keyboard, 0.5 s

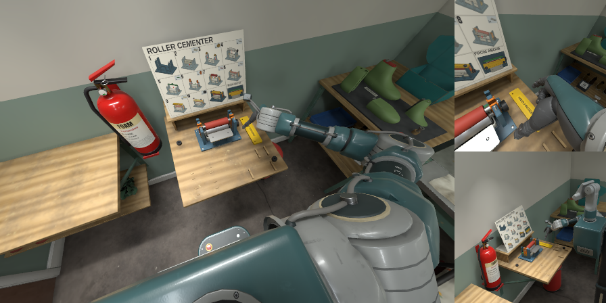R 112 533 495, -39 86 32, 60 -2 80, 72, tips 15 -12 123, 16 106 123, 6 44 74, -10 40 66, -21 39 59. Base. Head -19 59. Camera 690, 0 86 51, 100 0 0

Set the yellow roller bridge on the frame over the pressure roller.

> d19 f39 w22 e20
